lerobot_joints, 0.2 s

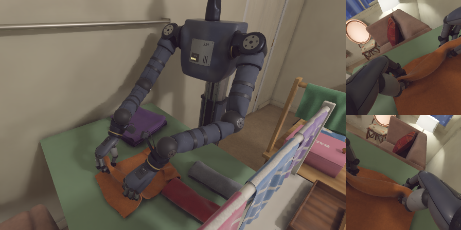R joints 39 6 -43 63 10 -54 51, 672 -33 853, 7 24 -97, 99 -12 4, 2, tips 16 42 122, 20 59 125, 4 60 125, -12 55 122, -28 57 110. L joints 35 11 -28 65 28 -52 16, 672 109 852, 1 -25 -97, -99 12 -4, 1, tips 16 -42 122, 21 -59 125, 3 -57 125, -13 -54 122, -28 -56 110. Torso joints 788. Base. Camera 909 486 1441, -66 -54 -53, -65 76 3
{"right_j1.pos": 39.4, "right_j2.pos": 6.0, "right_j3.pos": -42.6, "right_j4.pos": 63.5, "right_j5.pos": 10.1, "right_j6.pos": -54.0, "right_j7.pos": 51.3, "right_grip.pos": 2, "right_thumb_x.pos": 15.7, "right_thumb_y.pos": 42.5, "right_thumb_z.pos": 122.2, "right_index_x.pos": 20.0, "right_index_y.pos": 58.7, "right_index_z.pos": 125.1, "right_middle_x.pos": 4.3, "right_middle_y.pos": 60.3, "right_middle_z.pos": 124.5, "right_ring_x.pos": -12.3, "right_ring_y.pos": 54.9, "right_ring_z.pos": 122.0, "right_little_x.pos": -27.8, "right_little_y.pos": 57.2, "right_little_z.pos": 109.5, "left_j1.pos": 35.2, "left_j2.pos": 11.0, "left_j3.pos": -27.5, "left_j4.pos": 65.0, "left_j5.pos": 27.7, "left_j6.pos": -52.0, "left_j7.pos": 15.6, "left_grip.pos": 1, "left_thumb_x.pos": 15.7, "left_thumb_y.pos": -42.1, "left_thumb_z.pos": 122.3, "left_index_x.pos": 20.7, "left_index_y.pos": -59.2, "left_index_z.pos": 125.1, "left_middle_x.pos": 3.4, "left_middle_y.pos": -57.2, "left_middle_z.pos": 125.0, "left_ring_x.pos": -12.7, "left_ring_y.pos": -54.4, "left_ring_z.pos": 122.0, "left_little_x.pos": -27.8, "left_little_y.pos": -55.9, "left_little_z.pos": 109.6, "t1.pos": 788.5, "forward.pos": 0.0, "left.pos": 0.0, "turn_left.pos": 0.0}

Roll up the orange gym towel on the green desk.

{"right_j1.pos": 39.4, "right_j2.pos": 6.8, "right_j3.pos": -42.1, "right_j4.pos": 67.6, "right_j5.pos": 10.7, "right_j6.pos": -57.7, "right_j7.pos": 51.1, "right_grip.pos": 0, "right_thumb_x.pos": 18.5, "right_thumb_y.pos": 63.6, "right_thumb_z.pos": 112.2, "right_index_x.pos": 19.7, "right_index_y.pos": 44.8, "right_index_z.pos": 119.9, "right_middle_x.pos": 4.7, "right_middle_y.pos": 54.0, "right_middle_z.pos": 122.2, "right_ring_x.pos": -12.3, "right_ring_y.pos": 54.7, "right_ring_z.pos": 122.0, "right_little_x.pos": -27.8, "right_little_y.pos": 57.3, "right_little_z.pos": 109.5, "left_j1.pos": 35.0, "left_j2.pos": 11.8, "left_j3.pos": -27.2, "left_j4.pos": 69.1, "left_j5.pos": 27.5, "left_j6.pos": -55.5, "left_j7.pos": 17.0, "left_grip.pos": 0, "left_thumb_x.pos": 18.5, "left_thumb_y.pos": -63.6, "left_thumb_z.pos": 112.1, "left_index_x.pos": 19.6, "left_index_y.pos": -43.3, "left_index_z.pos": 119.1, "left_middle_x.pos": 4.0, "left_middle_y.pos": -51.0, "left_middle_z.pos": 122.4, "left_ring_x.pos": -12.7, "left_ring_y.pos": -52.5, "left_ring_z.pos": 122.0, "left_little_x.pos": -27.7, "left_little_y.pos": -55.8, "left_little_z.pos": 109.6, "t1.pos": 788.5, "forward.pos": 0.0, "left.pos": 0.0, "turn_left.pos": 0.0}
